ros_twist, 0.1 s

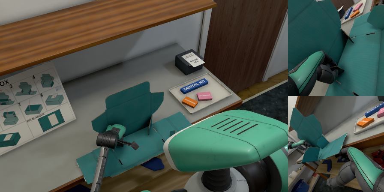R 414 -255 -15, -6 97 -25, 100 7 1, 75, tips 15 2 125, 21 91 125, 4 92 125, -12 92 122, -27 90 109. L 542 62 41, 15 -4 -99, -72 68 -14, 0, tips 11 -45 120, 16 -56 124, 7 -45 61, -10 -43 56, -22 -42 51. Base. Camera -205 362 1110, 62 -35 -70, -50 -87 -1

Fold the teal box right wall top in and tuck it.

right_twist: {linear: {x: 0.011, y: 0.045, z: 0.163}, angular: {x: -0.04, y: -0.13, z: 0.12}}
right_gripper: {position: 0.075}
right_thumb: {thumb_x: 0.000, thumb_y: 0.000, thumb_z: 0.000}
right_index: {index_x: 0.000, index_y: 0.000, index_z: 0.000}
right_middle: {middle_x: 0.000, middle_y: 0.000, middle_z: 0.000}
right_ring: {ring_x: 0.000, ring_y: 0.000, ring_z: 0.000}
right_little: {little_x: 0.000, little_y: 0.000, little_z: 0.000}
left_twist: {linear: {x: 0.000, y: 0.000, z: 0.000}, angular: {x: 0.00, y: 0.00, z: 0.00}}
left_gripper: {position: 0.000}
left_thumb: {thumb_x: 0.000, thumb_y: 0.000, thumb_z: 0.000}
left_index: {index_x: 0.000, index_y: 0.000, index_z: 0.000}
left_middle: {middle_x: 0.000, middle_y: 0.000, middle_z: 0.000}
left_ring: {ring_x: 0.000, ring_y: 0.000, ring_z: 0.000}
left_little: {little_x: 0.000, little_y: 0.000, little_z: 0.000}
cmd_vel: {linear: {x: 0.000, y: 0.000}, angular: {z: 0.00}}
